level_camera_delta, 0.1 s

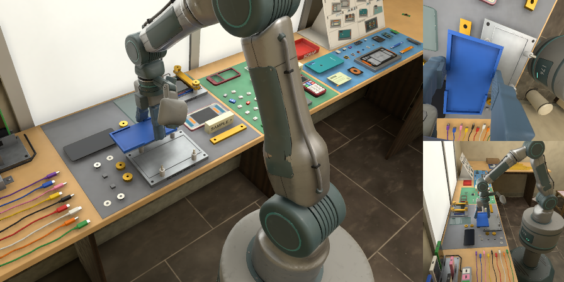R -100 685 751, 10 98 -14, 60 -17 -78, 82. Base. Camera 760, 4 68 73, 100 -6 0

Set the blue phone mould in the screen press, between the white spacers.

R540500478500500499494
